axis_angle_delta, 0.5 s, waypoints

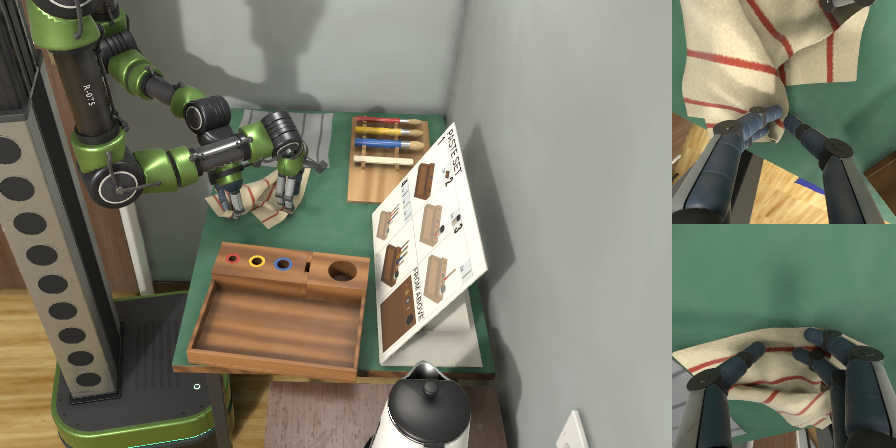R 435 -49 17, -2 0 -100, -48 -88 1, 36, tips 0 -30 145, 12 30 146, -12 16 147. L 300 -79 19, 7 3 -100, 29 -96 -1, 8, tips 0 8 147, 12 -10 148, -12 -25 147. Base. Camera 270 -1229 1017, 17 72 -67, 98 -20 3

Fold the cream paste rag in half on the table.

right position: 0.0 0.0 -0.4; rotation: -0.38 0.83 -0.41 0.2; gripper: 0.0; thumb: 0.0 2.7 -0.9; index: 0.0 -2.2 -0.5; middle: 0.0 -2.2 -0.8
left position: -0.1 0.2 -0.4; rotation: 0.65 0.75 0.08 0.3; gripper: 0.0; thumb: 0.0 -2.5 -1.6; index: 0.0 2.2 -1.0; middle: 0.0 1.9 -0.6
base: 0.0 0.0 0.0
